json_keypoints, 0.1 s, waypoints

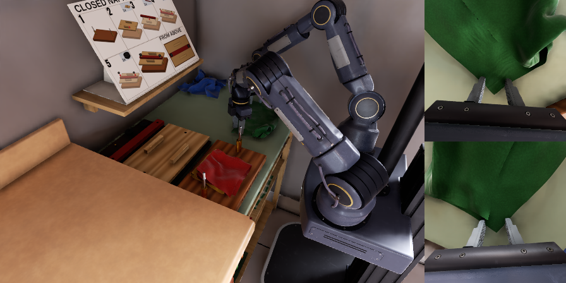R 500 -358 16, 3 -5 -100, 77 64 -1, 39. L 486 -105 16, 0 0 -100, -76 64 0, 39. Base. Camera 161 797 680, 35 -71 -61, -89 -45 1
{"right": {"points": [496.3, -352.4, 136.0, 477.4, -376.9, 16.4, 523.0, -339.4, 16.1]}, "left": {"points": [485.8, -105.0, 135.5, 463.6, -86.1, 15.4, 508.7, -124.2, 15.6]}, "base": [0.0, 0.0, 0.000]}

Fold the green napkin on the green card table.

{"right": {"points": [497.4, -352.2, 132.1, 480.4, -375.0, 12.4, 522.0, -340.7, 12.1]}, "left": {"points": [486.5, -105.2, 131.7, 465.8, -88.4, 11.7, 506.4, -122.7, 11.7]}, "base": [-0.1, 0.0, 0.000]}
